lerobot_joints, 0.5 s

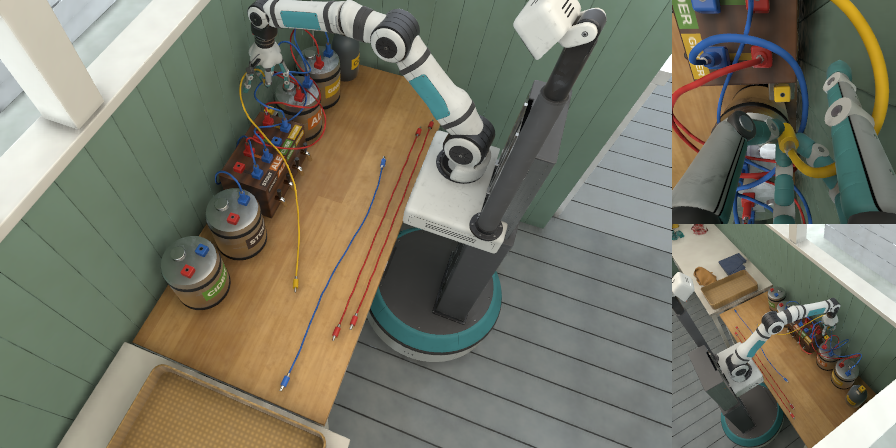R joints 6 40 66 2 70 47, 736 -66 300, 9 3 -100, 58 -81 3, 10, tips 0 -13 145, 72 -24 154, 9 12 146, -7 10 145, -61 -20 155. Torso joints 667. Base. Camera 65 958 1395, 20 -47 -86, -92 -38 0
{"j1.pos": 6.4, "j2.pos": 39.5, "j3.pos": 65.7, "j4.pos": 2.2, "j5.pos": 69.8, "j6.pos": 47.2, "grip.pos": 7, "thumb_x.pos": 0.0, "thumb_y.pos": -13.0, "thumb_z.pos": 145.2, "index_x.pos": 71.8, "index_y.pos": -23.5, "index_z.pos": 153.7, "middle_x.pos": 9.0, "middle_y.pos": 12.1, "middle_z.pos": 145.8, "ring_x.pos": -6.6, "ring_y.pos": 9.6, "ring_z.pos": 145.5, "little_x.pos": -61.3, "little_y.pos": -19.8, "little_z.pos": 154.5, "t1.pos": 666.8, "forward.pos": 0.0, "left.pos": 0.0, "turn_left.pos": 0.0}

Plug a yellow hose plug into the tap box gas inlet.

{"j1.pos": 7.8, "j2.pos": 43.6, "j3.pos": 69.8, "j4.pos": 6.4, "j5.pos": 61.1, "j6.pos": 43.3, "grip.pos": 15, "thumb_x.pos": 0.0, "thumb_y.pos": 20.1, "thumb_z.pos": 118.2, "index_x.pos": 75.9, "index_y.pos": -25.1, "index_z.pos": 152.2, "middle_x.pos": -10.1, "middle_y.pos": -15.8, "middle_z.pos": 119.8, "ring_x.pos": 11.3, "ring_y.pos": -16.3, "ring_z.pos": 121.5, "little_x.pos": -61.0, "little_y.pos": -19.7, "little_z.pos": 154.5, "t1.pos": 666.8, "forward.pos": -0.1, "left.pos": 0.0, "turn_left.pos": 0.0}
